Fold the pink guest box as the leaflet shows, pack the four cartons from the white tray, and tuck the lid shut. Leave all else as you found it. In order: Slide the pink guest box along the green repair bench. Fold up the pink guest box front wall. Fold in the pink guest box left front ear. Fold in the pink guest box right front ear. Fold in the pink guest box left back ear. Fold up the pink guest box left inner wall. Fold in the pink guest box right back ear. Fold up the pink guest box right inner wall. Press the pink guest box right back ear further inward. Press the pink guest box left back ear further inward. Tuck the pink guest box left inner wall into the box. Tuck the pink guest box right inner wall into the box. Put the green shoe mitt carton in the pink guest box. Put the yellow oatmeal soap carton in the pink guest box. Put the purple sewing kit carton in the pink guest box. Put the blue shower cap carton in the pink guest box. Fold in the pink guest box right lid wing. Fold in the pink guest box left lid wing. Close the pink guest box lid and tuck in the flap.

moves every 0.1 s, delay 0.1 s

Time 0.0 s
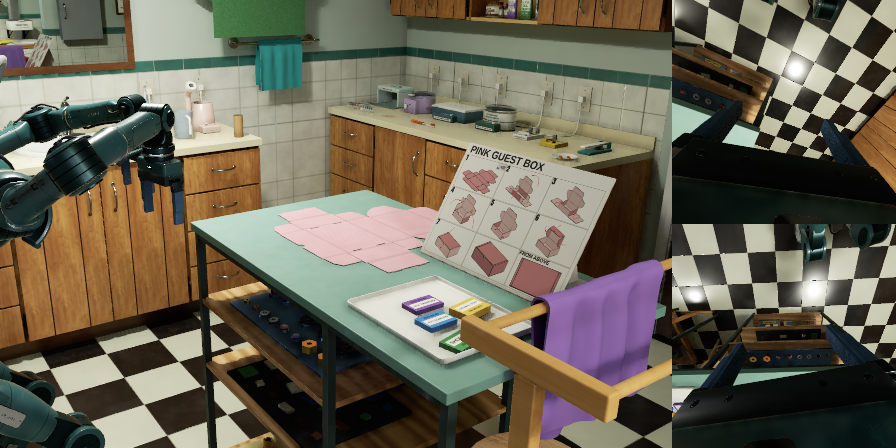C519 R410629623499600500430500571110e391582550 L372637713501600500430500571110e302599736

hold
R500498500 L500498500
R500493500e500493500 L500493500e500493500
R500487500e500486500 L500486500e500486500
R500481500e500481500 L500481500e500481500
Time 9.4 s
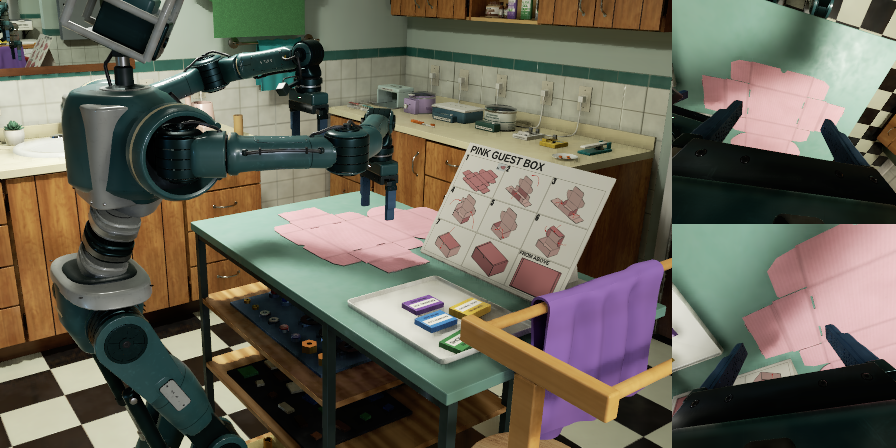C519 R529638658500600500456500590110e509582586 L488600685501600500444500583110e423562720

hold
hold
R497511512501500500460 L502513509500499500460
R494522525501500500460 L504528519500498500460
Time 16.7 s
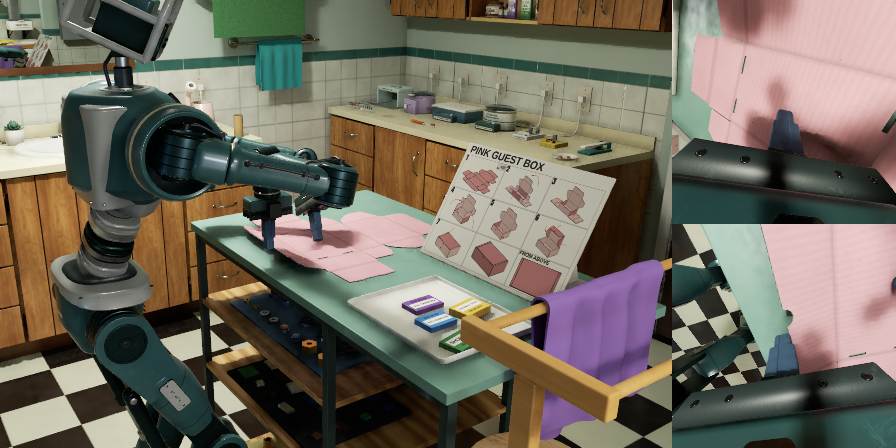C519 R463658659500600500586501552000e504601595 L494664686516582445448554566000e412608727

R494506497
R491521495
R493528496
R501517501
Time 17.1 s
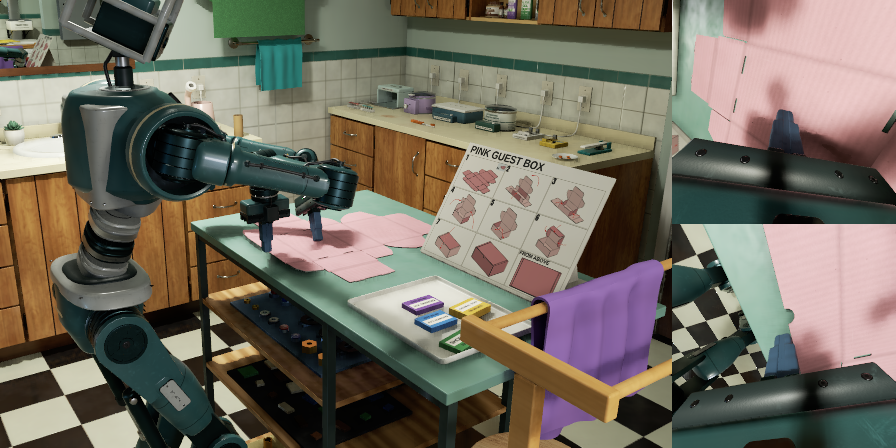C519 R461664657500600500586499551000e504603595 L494664686516582445448554566000e412608727

R508501505
R510489506501500501500
R511483506503500502500
R513482507508500504500
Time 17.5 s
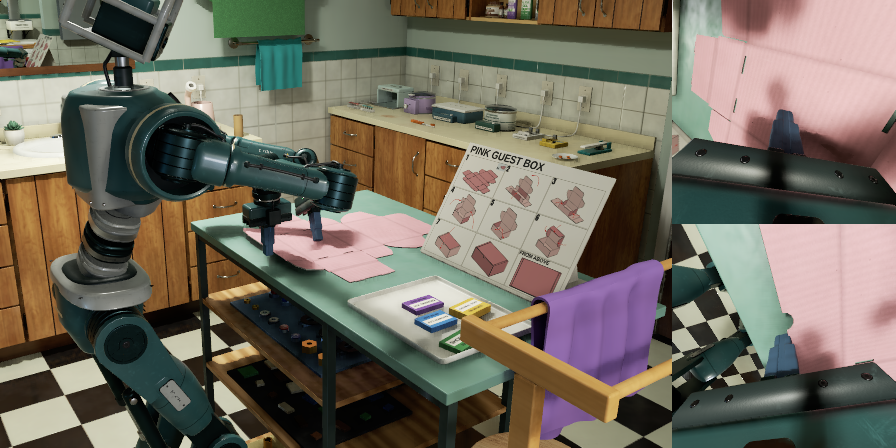C519 R463662659498600502585501552000e504603594 L494664686516582445448554566000e412608727

R515483509512501506500 L497508498
R516483510514501507500
R517484510515501507500
R519488511516501508500
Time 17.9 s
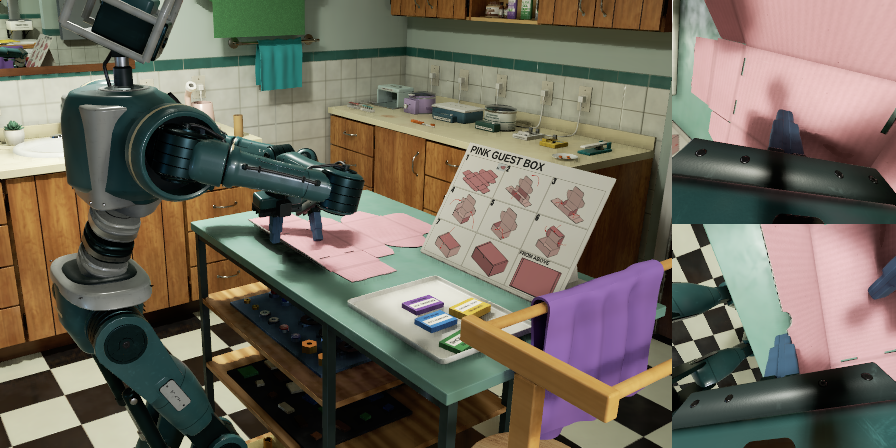C519 R467655662487597520585500552000e507602583 L494664687516582445448554566000e412608727

R521491512515501508500
R524495513515501508500
R525499512514501508500
R523502511509501505500
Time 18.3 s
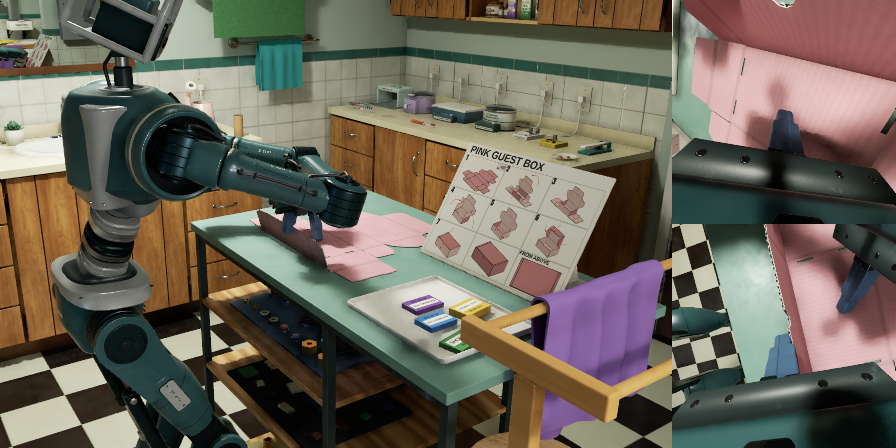C519 R475652667475588541585500552000e506605571 L494664687516582445448554566000e412608727

R520503511
R516503513
R514504515
R513507515
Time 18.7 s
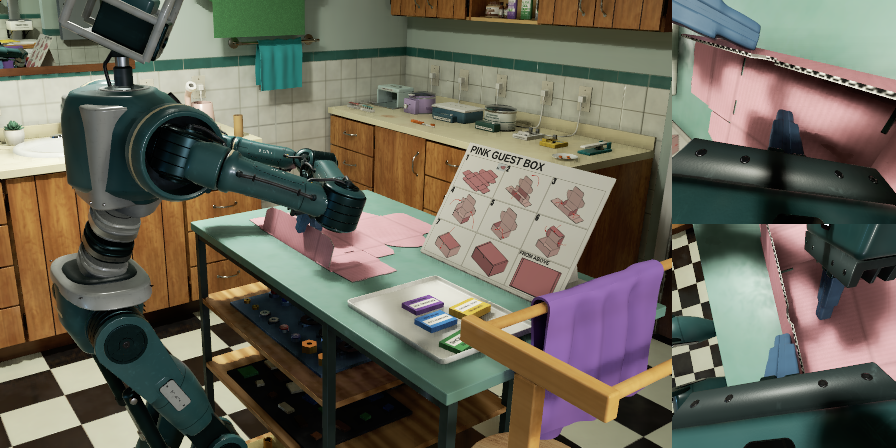C519 R482653671474586543586500551000e506606572 L494664687516582445448554566000e412608727

R513509512
R512512510
R511513508
R507510506
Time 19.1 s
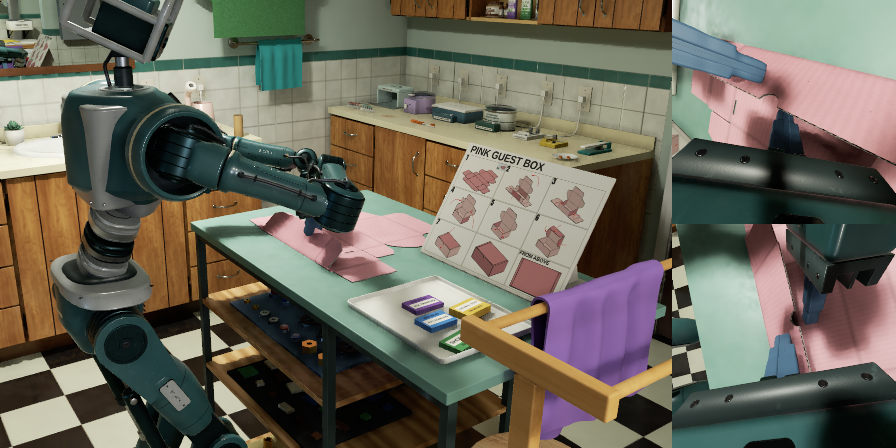C519 R486657675474586543586500552000e505608576 L494664687516582446448554566000e412608727

R504505503
R495496494
R486487485500500499500
R475487478497500498500
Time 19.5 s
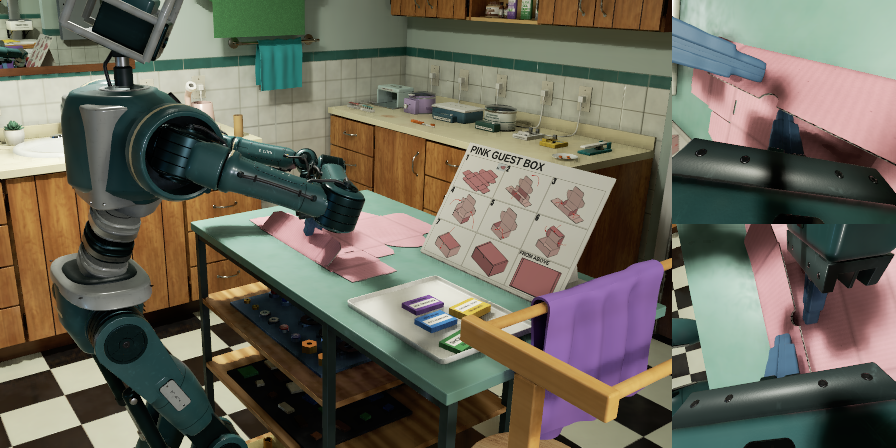C519 R484655672474587543586500552000e506607574 L494664687516582445448554566000e412608727

R471489478495500496500 L497505500
R480484481494500494500 L497493507e500491504
R495476481492500492540e506477503 L497478516501497502500
R508477471486499483540e508468505 L494461526507482503500
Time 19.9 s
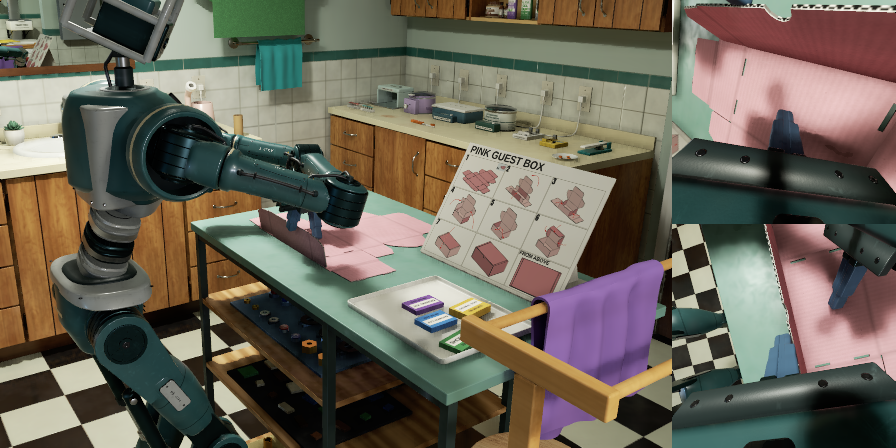C519 R476647663482592535586497552002e508601572 L493660690516583446446553566000e411604729

R515482459480498474540 L487453532514467505540
R518488454479498471540 L475454535517459506540
R519494457480499473532 L466460533516458506540
R516501467483499478500 L457472523516458506540
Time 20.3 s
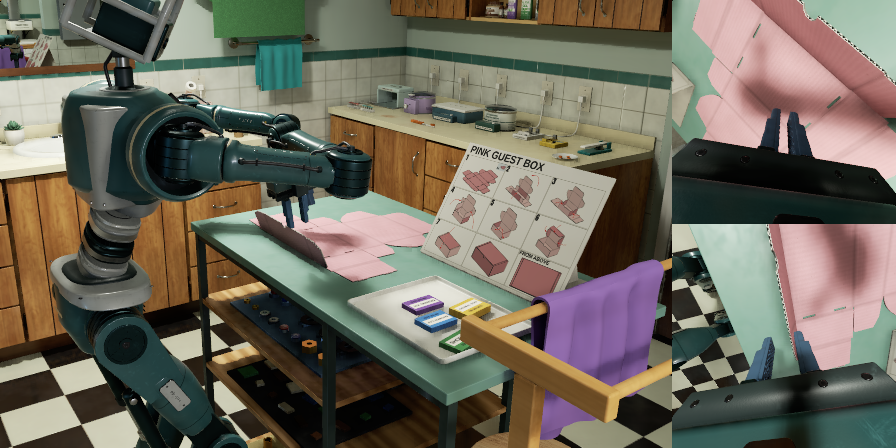C519 R482642647515598511580481556033e509590574 L485642702530592474417538541016e400591738

R511506477487499483500e499491515 L449484512516459506500
R506506486491499489500e500492511 L445496501515461505500
Re500493507 L444504494515461505500
R501502499 L451510492514464505500
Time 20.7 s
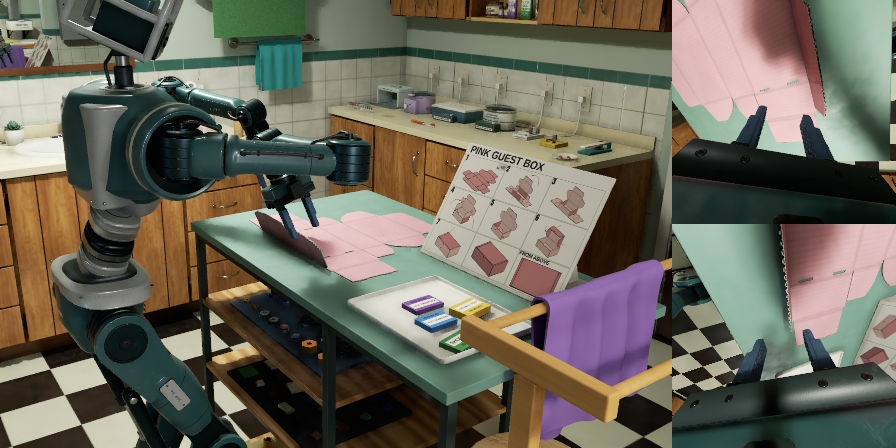C519 R486643639536593496574474561052e510585580 L460637706525595518405527487052e389579743

L464513493511471505500
R500500500 L479511495507482504500
L491506497
L498503499501498501500
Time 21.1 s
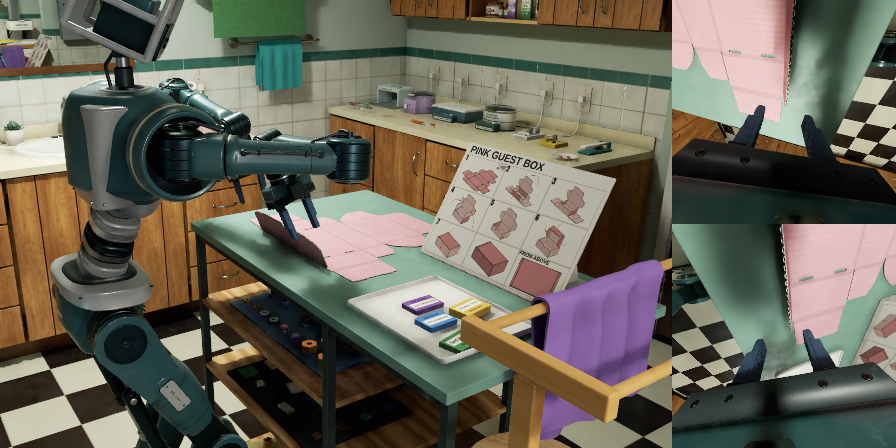C519 R486644639536593495575474561052e510585580 L450641703513593534411526463052e394580741

L500501500
hold
R506506501501500497500 L502507503501500499500
R517517504504498493500 L506520508502499496500
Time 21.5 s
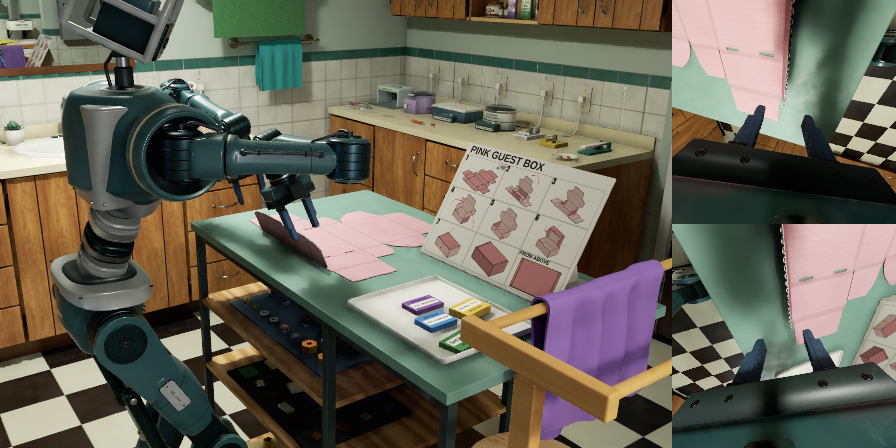C519 R487644639538593496574473561052e510585580 L450642704513593535411527463052e395581741

R523525505505498492482 L508528511503498495482
R520529503503499495500 L508528512504498494500
R513524501502499498460 L506520509503499495460
R506512500501499499460 L503509504501500498460
